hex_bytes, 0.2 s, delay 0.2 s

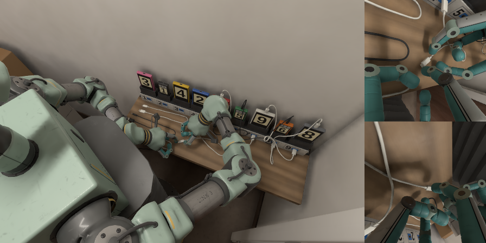R -22 880 394, -47 88 -12, -85 -48 -22, 31, tips 0 28 103, 18 11 146, -18 10 146. L -75 874 377, 65 73 20, 70 -68 21, 10, tips 0 0 147, 16 -10 108, -17 -10 109. Base. Camera 1705, -4 88 48, 100 5 0

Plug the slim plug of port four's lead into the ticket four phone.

8027FE80A800800800C8A8008008008008008008008008007F77D0816800800800EDD800800800800800800800800800800800800
